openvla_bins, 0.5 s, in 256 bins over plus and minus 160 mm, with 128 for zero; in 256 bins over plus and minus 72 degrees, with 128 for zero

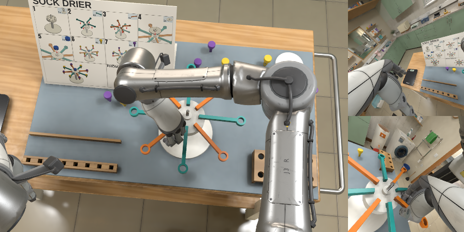R -13 38 1050, -6 41 91, 67 69 -27, 16, tips 16 34 134, 25 66 135, 6 66 135, -11 66 131. L -285 91 693, -1 35 94, 64 72 -27, 104, tips 9 10 133, 25 -112 135, 6 -113 135, -11 -113 131. Base. Camera 1165, 1 -35 -94

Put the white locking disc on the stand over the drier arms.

128 120 108 128 128 128 43 128 128 128 128 129 128 128 128 128 128 129 128 128 128 128 128 128 128 255 128 128 128 128 128 128 128 128 128 128 128 128 128 128 128
